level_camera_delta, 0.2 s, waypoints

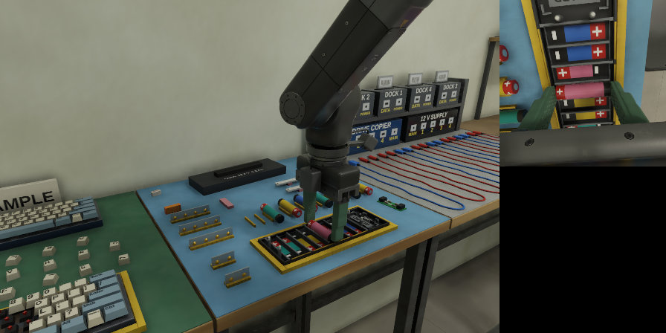R 127 309 543, 0 100 0, 49 0 -87, 64. Base. Camera 337, -1 34 94, 100 2 0

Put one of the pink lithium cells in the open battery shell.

R499501500500500500512 B500500500
